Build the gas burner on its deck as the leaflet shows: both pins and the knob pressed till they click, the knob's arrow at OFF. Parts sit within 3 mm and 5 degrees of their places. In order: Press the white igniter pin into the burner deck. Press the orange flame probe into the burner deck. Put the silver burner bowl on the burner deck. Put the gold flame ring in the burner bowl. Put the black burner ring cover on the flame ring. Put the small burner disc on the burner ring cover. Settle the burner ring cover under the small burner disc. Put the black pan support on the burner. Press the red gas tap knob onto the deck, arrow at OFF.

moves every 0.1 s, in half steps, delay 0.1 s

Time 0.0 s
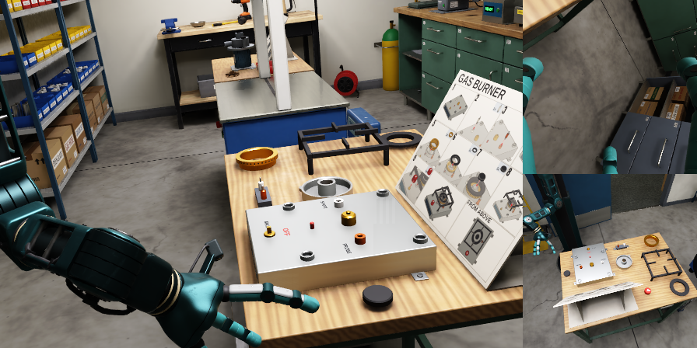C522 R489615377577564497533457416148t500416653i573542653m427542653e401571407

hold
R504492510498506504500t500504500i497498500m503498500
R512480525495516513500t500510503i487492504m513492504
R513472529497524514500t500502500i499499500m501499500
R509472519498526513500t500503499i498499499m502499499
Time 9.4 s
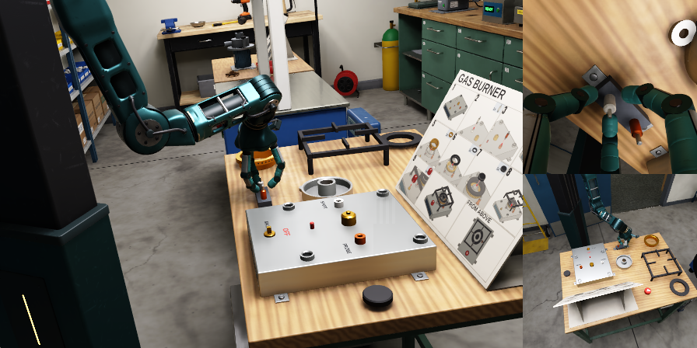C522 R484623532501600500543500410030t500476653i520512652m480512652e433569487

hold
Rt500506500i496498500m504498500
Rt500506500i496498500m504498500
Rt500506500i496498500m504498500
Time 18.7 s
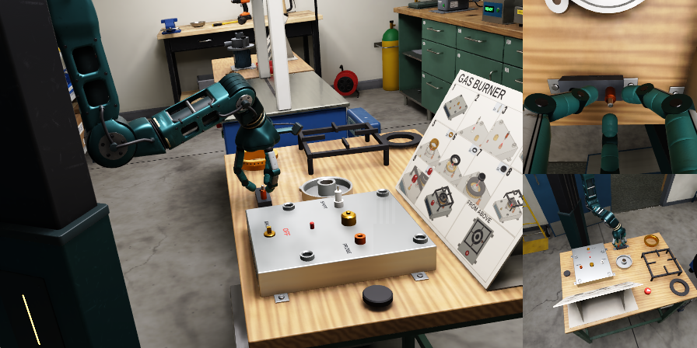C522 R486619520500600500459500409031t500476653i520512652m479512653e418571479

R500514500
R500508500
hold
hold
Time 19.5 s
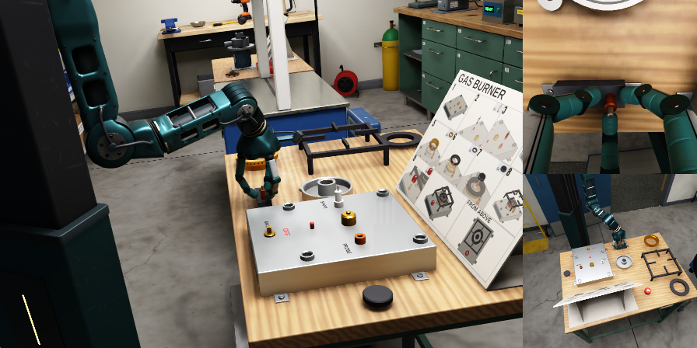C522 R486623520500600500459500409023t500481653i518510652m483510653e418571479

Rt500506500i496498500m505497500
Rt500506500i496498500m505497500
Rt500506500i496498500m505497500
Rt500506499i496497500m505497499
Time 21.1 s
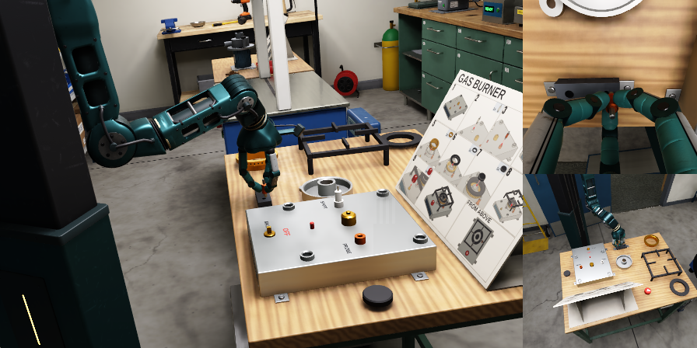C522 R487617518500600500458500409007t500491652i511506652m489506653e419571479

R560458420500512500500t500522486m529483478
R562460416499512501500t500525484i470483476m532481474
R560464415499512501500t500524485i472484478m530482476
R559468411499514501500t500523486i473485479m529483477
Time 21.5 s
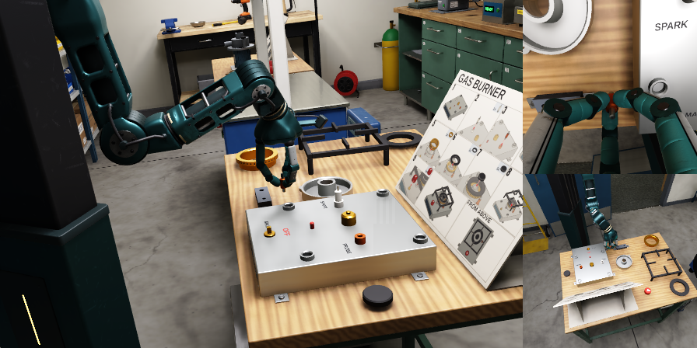C522 R500609501500600500451500413006t500491652i511506652m489506653e426570479

R555476406499514501500t500522486
R554484402499512501500
R552490403497512500500t500524485i472484478m530482476
R554492402497512500500t500526482i469482473m533480471
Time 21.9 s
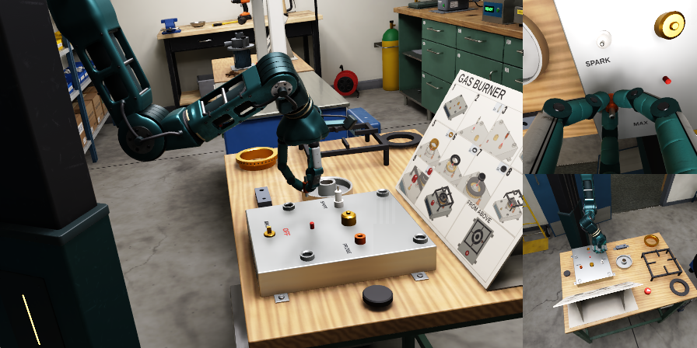C522 R511604481499600501443500418006t500491652i511506652m489506653e438568475

R552494403497512500500t500524485i472484478m530482476
R554492405497512500500t500526482i469483473m533480471
R555492406496512501500t500529480i466481469m536479467
R555492409496510501500t500530478i464480467m537478465
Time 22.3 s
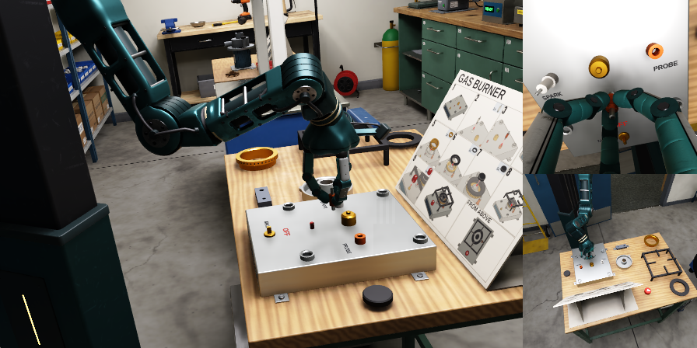C522 R522603461499600499436499423006t500491652i511506652m489506652e449563468

R543506428499508501500i465480468
R529518452497506500500t500530479
R512518478
hold
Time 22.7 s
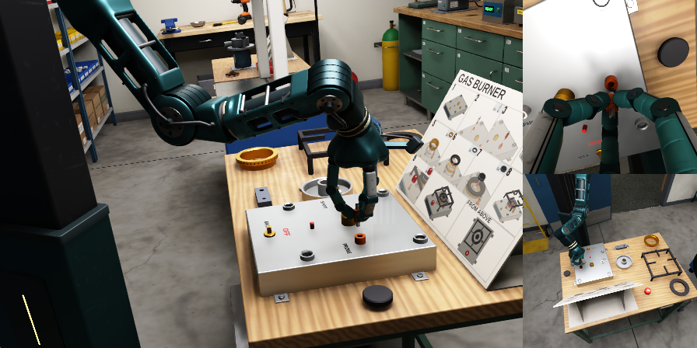C522 R530605447497600498432497427006t500491652i511506652m489506652e459557460

Rt500528481i467482471m535479468
Rt500522486i472485478m530483476
R500500500t500521487i473486480m529483478
R501504501503500500500i473486480
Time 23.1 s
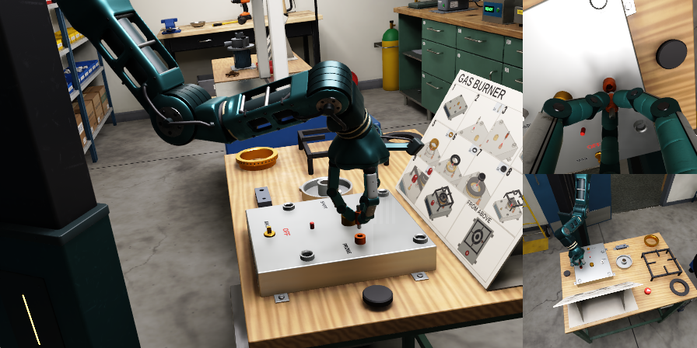C522 R530605447498600497432496427006t500491652i511506652m489506653e459557460

R503510503504500502500i473486480
R501514501i473486480
R499518501501500501500i473486479
R499520501i473486479
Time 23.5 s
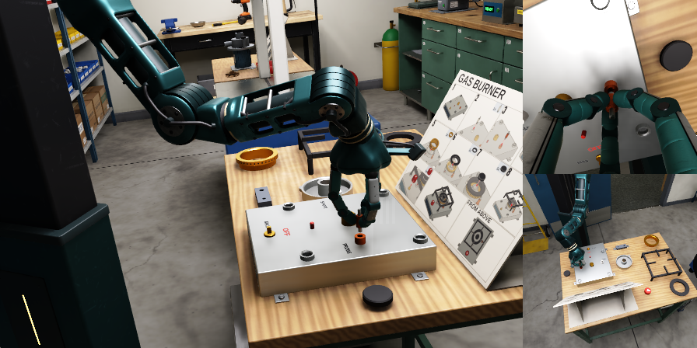C522 R530607447497600499432497427006t500491652i511506652m489506653e459557460

R500520500i473486479
R500518500i473486479
R499522501t499524484i470484475m532481473
R499524501t499527482i467482472m535480469
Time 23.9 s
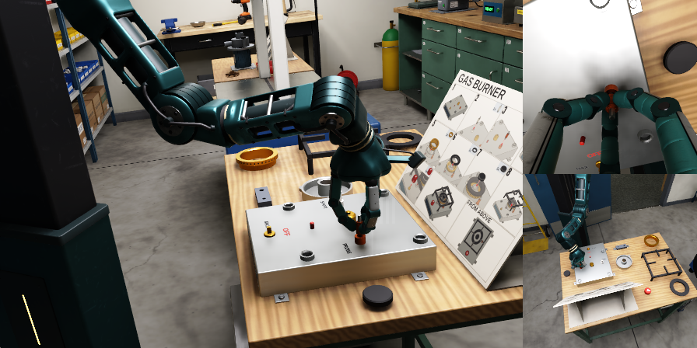C522 R530611447497600499432497427006t500491652i511506651m489506652e459557460

R500526500t499530479i464481468m537478465
R500524500i464481468
Rt500530478i465480469
R499506501
R499498501
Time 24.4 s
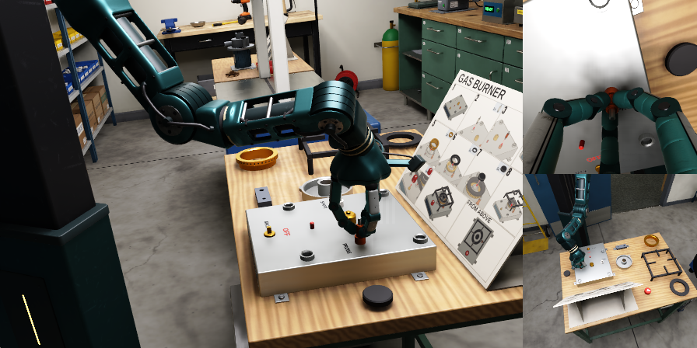C522 R530612447497600499432498427006t500491652i511506651m489506652e459557460

R500498500
hold
Rt500527481i468481473m535480470
Rt500527482i469482474m534481471
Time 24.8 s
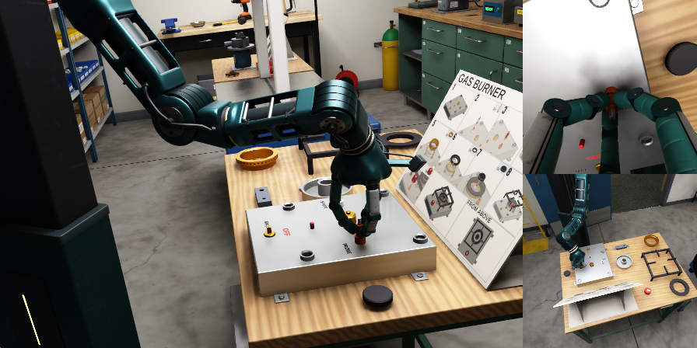C522 R530612447496600499432497427006t500491652i511506651m489506652e459557460

Rt500519489i477487484m524486483
Rt500507497i492495496m509495496
R500500500t500499500i501500500m500500499
Rm499500500
R500496500t500499499i501500499m499500499
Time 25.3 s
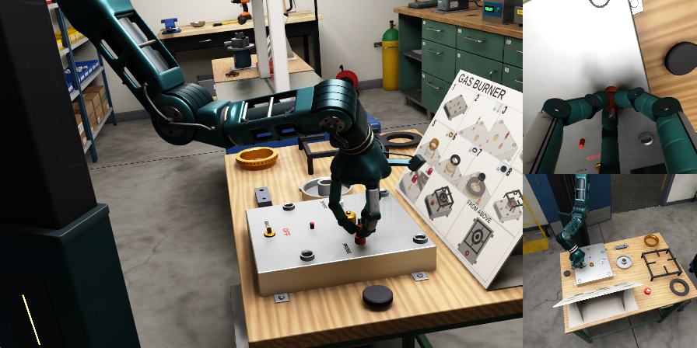C522 R530612447497600499432497427009t500490653i512507652m488507653e459557460

R500476500t500498499i501501499m499501499
R498452504500500497500t500499499
R489444518501502486500t500491500i506504500m494503500
R476450533500502476500t500486500i511507501m490506500
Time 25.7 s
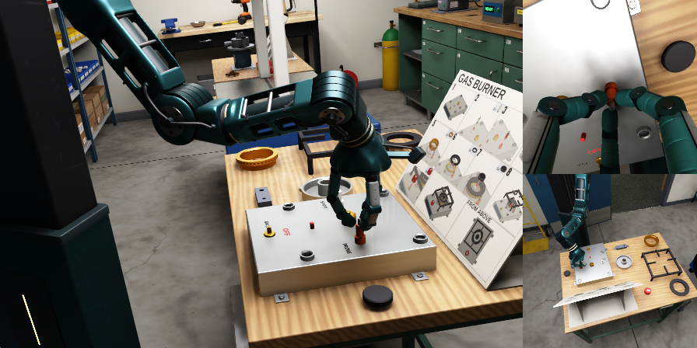C522 R530607448498600499432498427013t500487652i514508651m487508652e459557460

R468470545499504466500t500482500i515509501m486508500
R467486552500504462500t500482501i516509501m485509501
R465498554502504460500m489506500
R466504555502504460500i504503500
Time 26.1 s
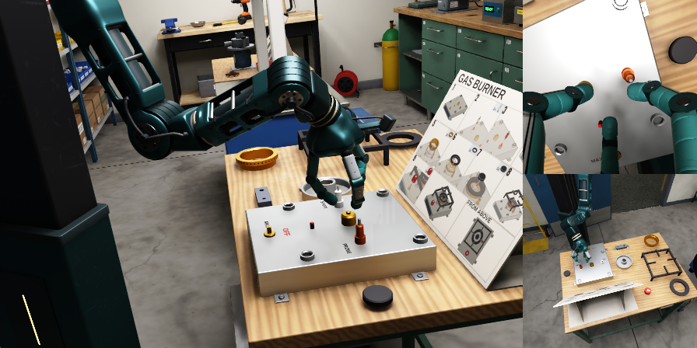C522 R526599456520598498431513429047t500468652i529517652m473515652e444566467

R468508554502504460500t500498500
R468508557503504459500m499501500
R468510559506504459500
R469512564507504461500
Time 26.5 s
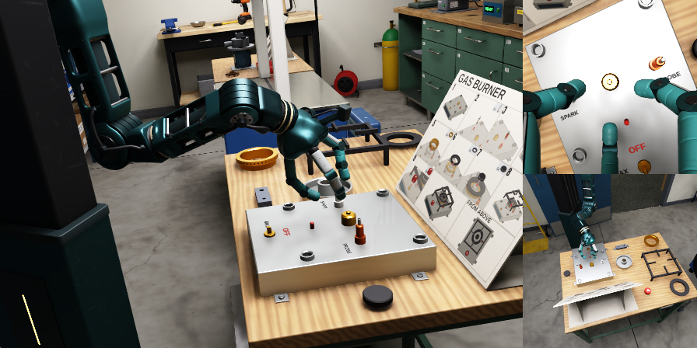C522 R520600467547588499436533431060t500462653i533519652m467519652e421571476

R470514571513504464500
R474518578518506472500
R485522581520508495500
R499522585519506518500
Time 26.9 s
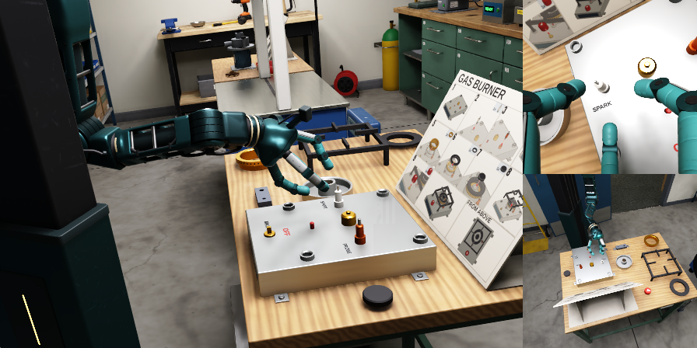C522 R514602482567574503444553437060t500462653i533519652m467519652e401570480

R513516583513504532500
R519514577505504538500
R522512572500504541500
R523512566498506542500
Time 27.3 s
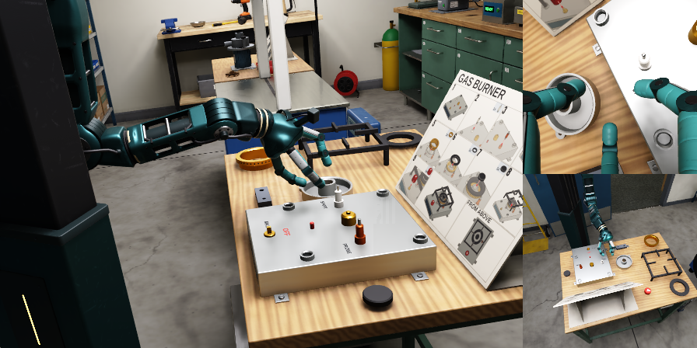C522 R515607500553585508432547443060t500462653i533519652m467519652e408571477

R523512563497506541500
R523512563497504541500
R523514563495504539500
R524516562495504539500
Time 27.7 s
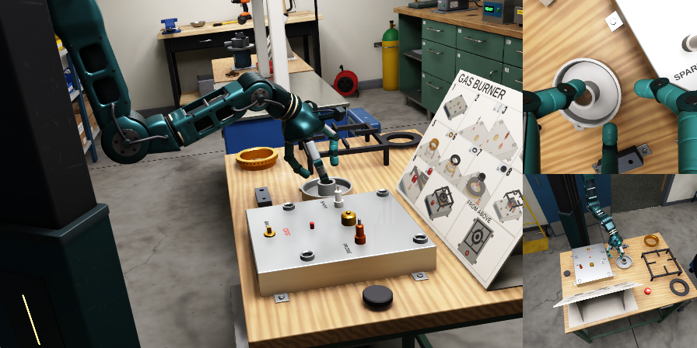C522 R520610513526596504420524445060t500462653i533519652m467519652e428570482

R520524552496504534500
R517530539496502525500
R508522520497500514500
hold
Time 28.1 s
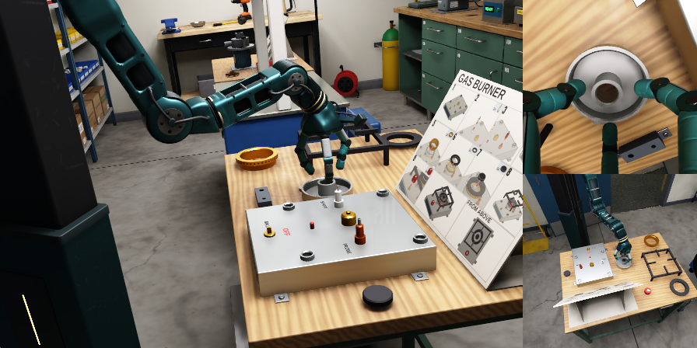C522 R523615524502600500415502447060t500462653i533519652m467519652e446564490

hold
hold
R497514500
R496528498501502499500
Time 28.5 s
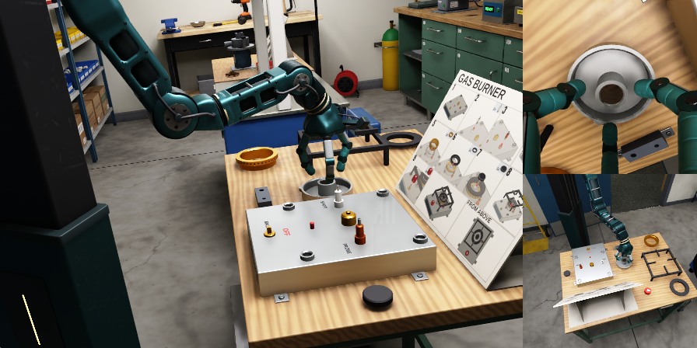C522 R524616525500600500415500447060t500462653i533519652m467519652e448564491

R496534498
R499528499t500503500i498499500m502499500
R500520500t500506500i496498500m504498500
R500514500i496498500
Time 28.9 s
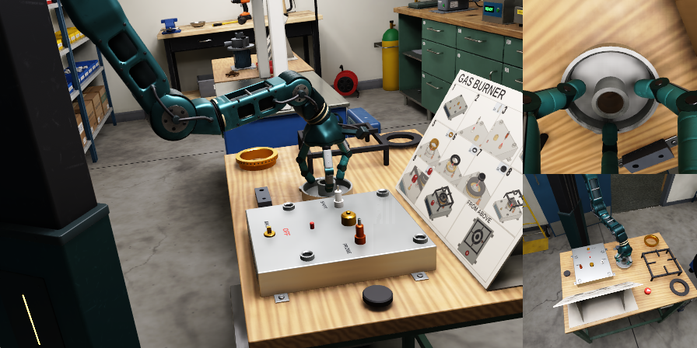C522 R523622524500600500415500448059t500462653i533519652m467519652e446564490

Rt500505500i496498500m504498500
Rt500505500i496498500m504498500
Rt500505500i496498500m504498500
R500500500t500505500i496498500m504498500
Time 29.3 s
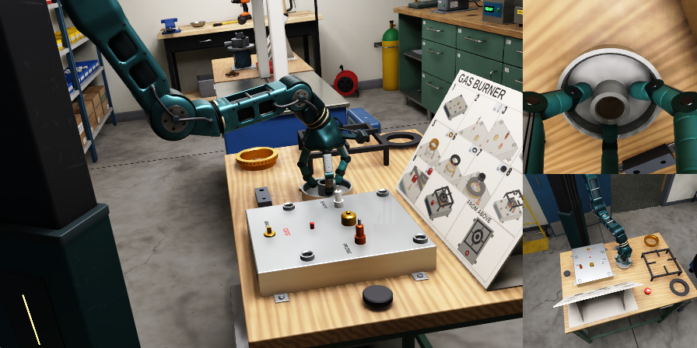C522 R523624524500600501415501448047t500470653i528516652m472516652e446564490

Rt500505500i496498500m504498500
Rt500506500i496498500m504498500
Rt500500499i496498500m504498500
Rt500507497i492495497m508495497
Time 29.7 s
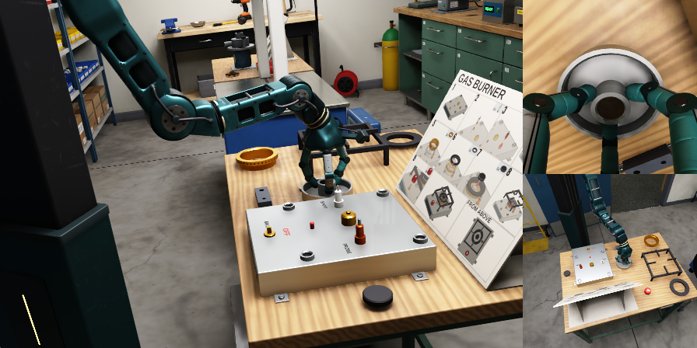C522 R523624524500600501415501448038t500474653i524514653m476514653e446564490

Rt500520490i477487487m523487487
Rt500531483i465480475m535480475
Rt500533481i463478472m537479472
Rt500532482i463479473m536479473
Rm536479474
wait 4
R500496500
hold
hold
R502472496500496500500
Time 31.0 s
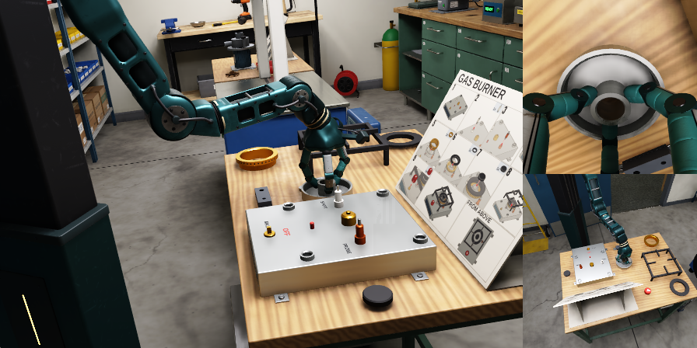C522 R523624524500600501415501448034t500476652i522513651m478513651e446564490

R502446487500492500500
R507424466499482499500
R512414445497472500500
R517410430497464500500
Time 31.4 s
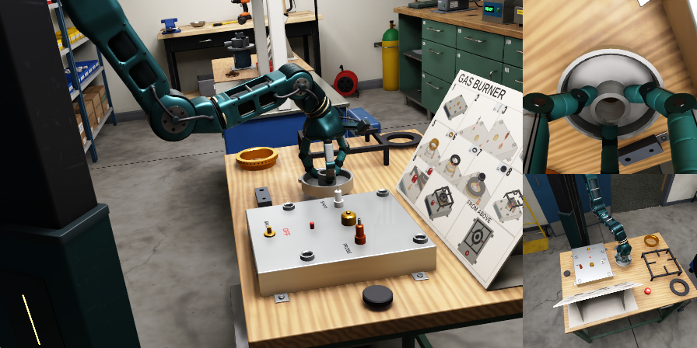C522 R524615521501600500418501442034t500476652i522513651m478513651e447564489

R519412423497462503500
R519424412497462503500
R520436403499462501500
R517454395500462500500
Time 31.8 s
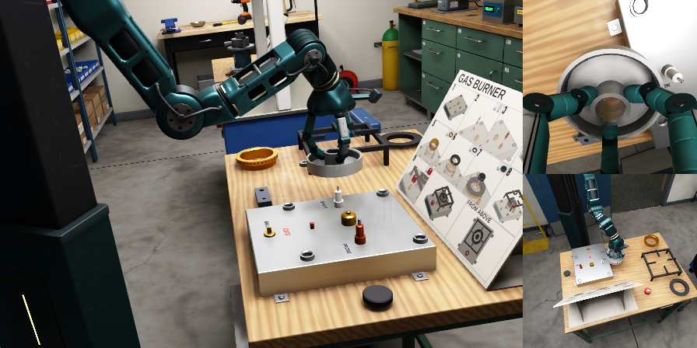C522 R527598506501600499436499423034t500476652i522513651m478513651e454562484

R516468390503464500500
R515482386504466499500
R513492387504466499500
R498514404501464501500
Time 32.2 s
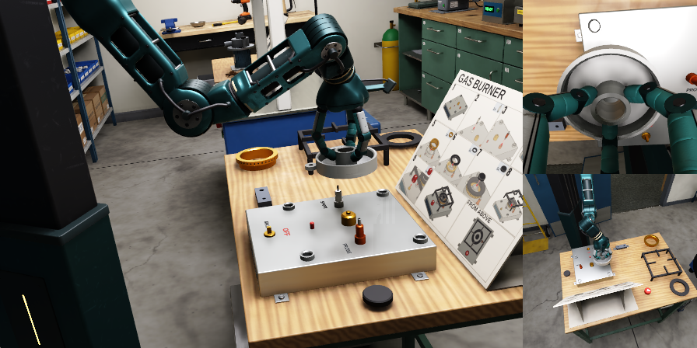C522 R531591483502600501458501409034t500476652i522513651m478513651e461558473

R483534426499462501500
R477552454497470503500
R480554478497482503500
R488536492499492501500
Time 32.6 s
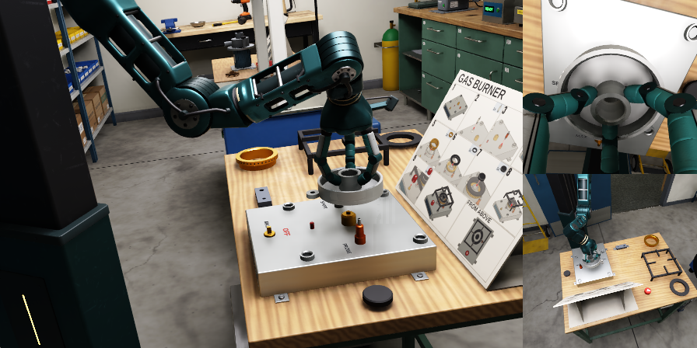C522 R529597467501600501482502402034t500476652i522513651m478513651e463556465

hold
hold
hold
R501508501499500501500
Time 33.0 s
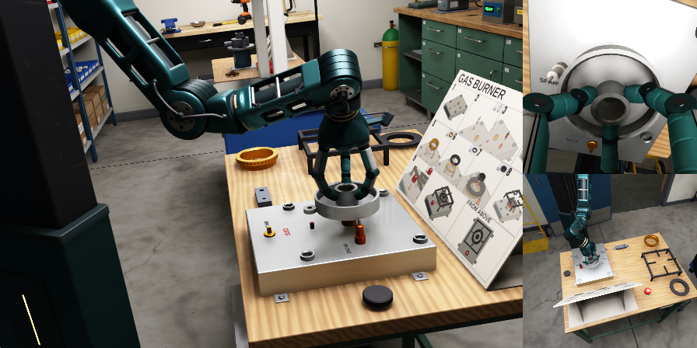C522 R527602466500600501485501401034t500476652i522513651m478513651e461556465

R504518502499498501500
R501522501
R500520500
R499520501
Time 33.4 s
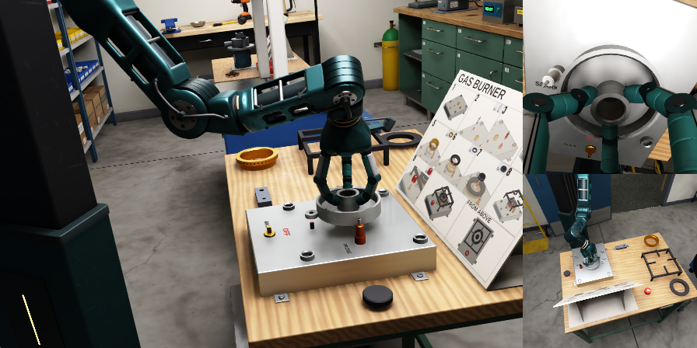C522 R528605466500600500486500401034t500476652i522513651m478513651e462556465

R500518500
R500518500
R499516499
R499510499
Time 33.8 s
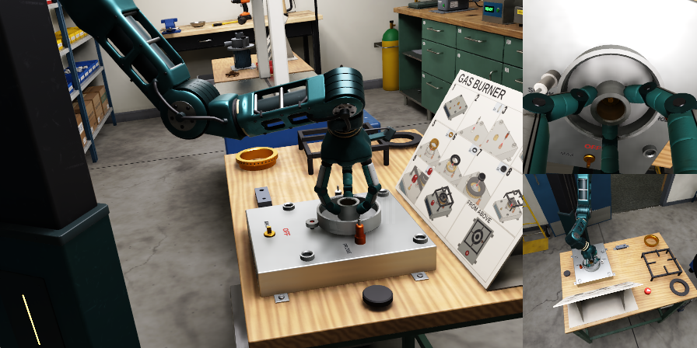C522 R528610466499600500486500401034t500476652i522513651m478513651e462556465

hold
hold
Rt500517493i480488490m520488490
R500498500t500501500i499500500m501500500
Rt500499500i501500500m499500500
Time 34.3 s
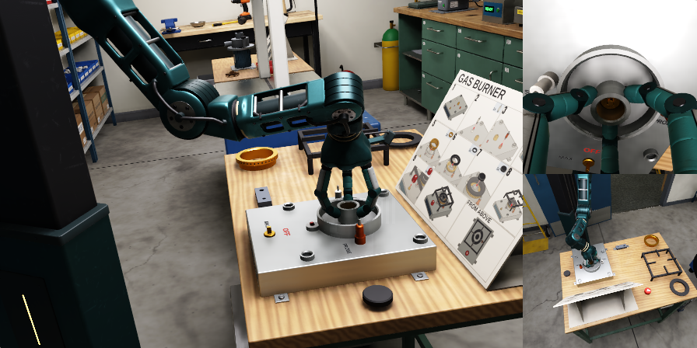C522 R528611466500600500486500401034t500476652i522513652m478513651e462556465

Rt500499500i501500500m499501500
Rt500499499i501500499m499501499
R499496501t500501499i499499499m501499499
R497476503t500494500i504502500m496502500
